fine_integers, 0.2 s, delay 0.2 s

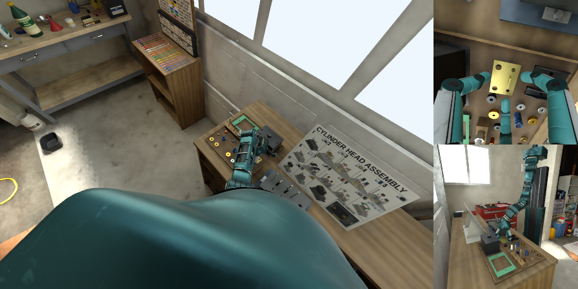R 545 59 897, 0 0 -100, -78 62 0, 63, tips 0 -40 152, 34 20 152, -34 20 152. Base. Head 30 59. Camera 88 34 1716, 44 26 -86, 50 -86 0
54539,5931,89666,13658,-28237,7,6267,0,-3960,15239,3434,1983,15205,-3434,1983,15205,0,0,0,5265,10384

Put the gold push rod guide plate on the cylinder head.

54583,5973,88334,13670,-28264,20,6323,0,-3982,15243,3449,2014,15211,-3453,2016,15211,-3,0,1,5265,10384
